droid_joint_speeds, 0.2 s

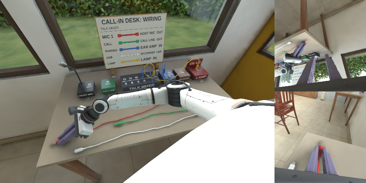R joints 55 20 -81 82 88 -32 142, 485 129 17, 13 81 -57, 99 -16 0, 14. L joints -47 63 52 121 108 -56 -41, 418 357 195, 61 -55 -57, 67 74 0, 32. Torso joints 341. Base. Head -33 46. Camera 137 -44 531, 58 -38 -72, -54 -84 0

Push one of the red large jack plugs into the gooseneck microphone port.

[0.21, 0.10, -0.08, 0.23, -0.08, 0.00, 0.29, 1.00, -0.01, -0.02, -0.01, 0.01, -0.01, 0.01, -0.01, 0.75, 0.009, 0.000, 0.000, 0.00, 0.00, 0.00]
